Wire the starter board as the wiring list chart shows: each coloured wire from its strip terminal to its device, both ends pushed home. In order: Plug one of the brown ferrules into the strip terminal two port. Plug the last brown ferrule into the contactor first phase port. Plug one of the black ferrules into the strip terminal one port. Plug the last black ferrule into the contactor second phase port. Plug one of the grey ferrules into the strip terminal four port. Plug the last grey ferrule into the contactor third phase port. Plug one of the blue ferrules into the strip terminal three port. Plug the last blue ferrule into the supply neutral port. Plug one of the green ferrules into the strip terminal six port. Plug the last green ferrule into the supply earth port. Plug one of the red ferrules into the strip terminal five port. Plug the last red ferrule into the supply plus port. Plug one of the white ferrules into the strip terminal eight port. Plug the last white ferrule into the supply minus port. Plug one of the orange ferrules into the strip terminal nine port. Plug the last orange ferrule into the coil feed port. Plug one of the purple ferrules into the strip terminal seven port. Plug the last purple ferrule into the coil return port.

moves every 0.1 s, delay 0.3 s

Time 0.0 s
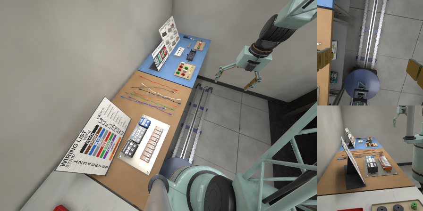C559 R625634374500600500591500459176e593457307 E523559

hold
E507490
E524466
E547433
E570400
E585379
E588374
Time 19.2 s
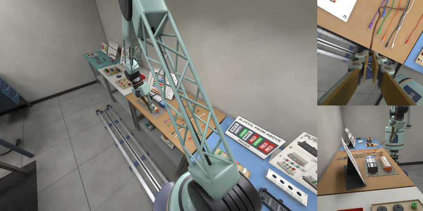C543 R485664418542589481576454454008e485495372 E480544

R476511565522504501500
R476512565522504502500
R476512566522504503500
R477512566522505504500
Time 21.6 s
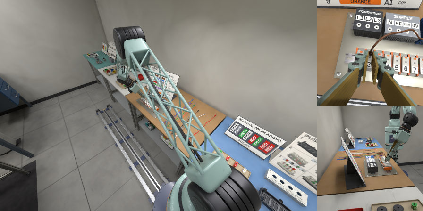C543 R460686486539586533565500424008e470529387 E480544

R500506501
R500506500
R500505499
R500506499
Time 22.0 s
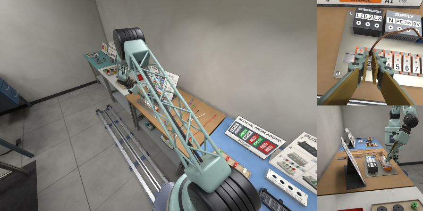C543 R460688486539586532565500424008e470530388 E480544

R500508500500500500500
R500509500
R501508499
R501510499
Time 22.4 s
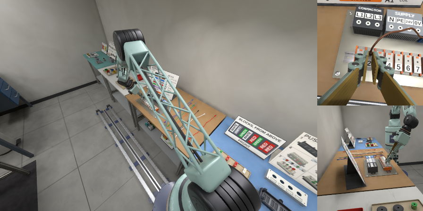C543 R460690486539586533565500424008e469532388 E480544

R501511499
R500512499
R501512500
R501512499
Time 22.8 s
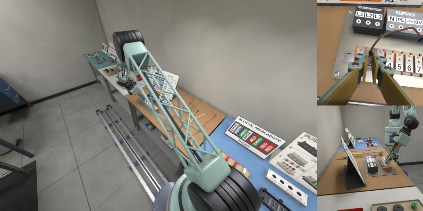C543 R460691486539585534565500424008e469533389 E480544

hold
hold
hold
R500506500
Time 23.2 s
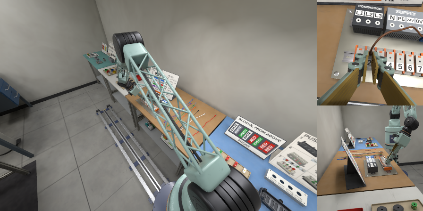C543 R460692486540585534565500424008e468533389 E480544

R500501500498500501510
R500500500
hold
hold
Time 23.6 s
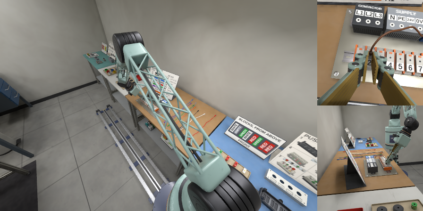C543 R460692486540585534565500424008e469533389 E480544

R499499500
R497493498
R495486495500499500500
R495475489498497498500
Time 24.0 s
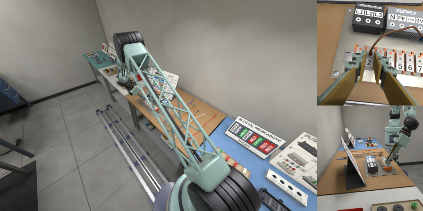C543 R460692486539586533565499424018e469533389 E480544

R497467483494493496500
R506463476488487492500
R518465471482481487500
R528475472477478486500
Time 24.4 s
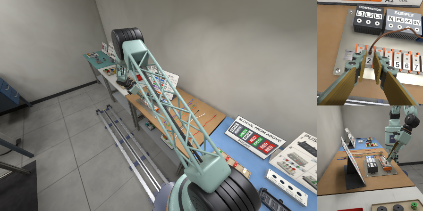C543 R458684482539586533567497426018e469525384 E480544

R534484474474478486500
R541494478472479487500
R545502480471480488500
R549507481470480490500
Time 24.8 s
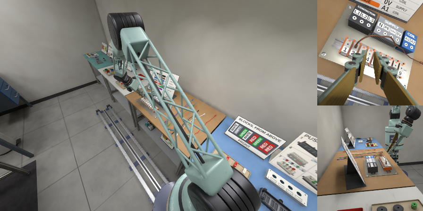C543 R468671470546586521584466458018e473515381 E480544

R549509482469481492500
R549508481468481495500
R548509482467482498500
R549509481467483500500
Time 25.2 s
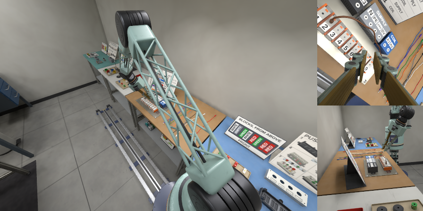C543 R487672462553584502584447503018e481517387 E480544

R549509482468483503500
R549510481468484505500
R548512482468485508500
R544516483470486509500
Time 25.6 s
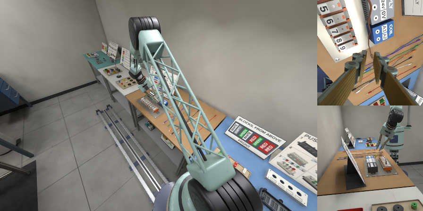C543 R507676454555581479578460548018e492523395 E480544

R536524485477490508500
R524529489486495505500
R512528494493498502500
R505520497
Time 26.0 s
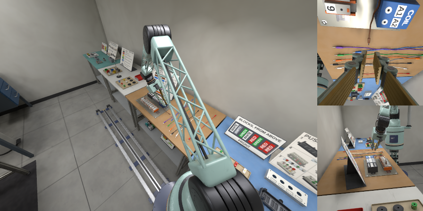C543 R524681447552576460569491572018e505533404 E480544

R501510499
hold
hold
hold
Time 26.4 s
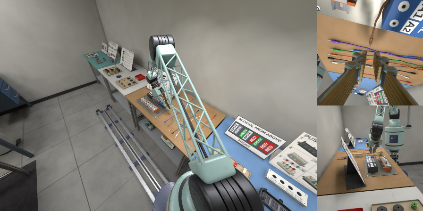C543 R528691445550573454567501574018e507541408 E480544

R501510498499500499500
R502519497498501497500
R503528496497501496500
R503527495497501496500
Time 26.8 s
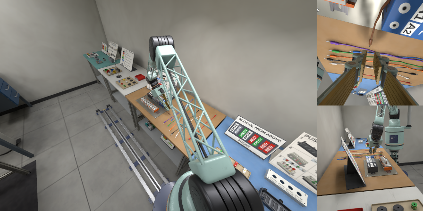C543 R528691445550573454567500574019e506542409 E480544

R502522496498500497500
R501513498499500499500
R500505499
hold
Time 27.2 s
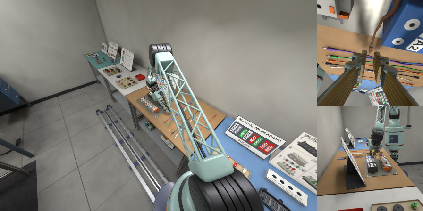C543 R530703442553568450568500573018e505554412 E480544

hold
R500500500500500500491
R500500500500500500491
R500500500500500500481
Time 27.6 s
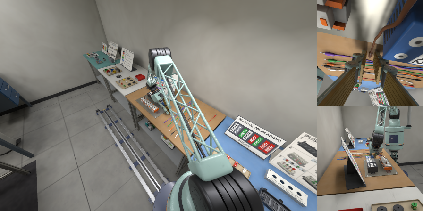C543 R530704443553568450568500573019e505555413 E480544

hold
hold
hold
hold
